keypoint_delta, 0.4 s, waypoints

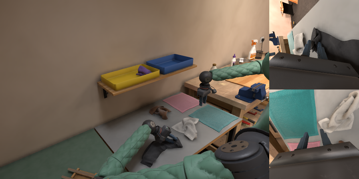R 466 694 1145, 0 100 0, -76 0 -65, 40. L 208 823 905, 79 62 5, -61 79 -3, 22. Camera 856, -3 43 90, 100 6 0

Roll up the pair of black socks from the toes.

R500500500504500503497500497 L489494500499502499500503500
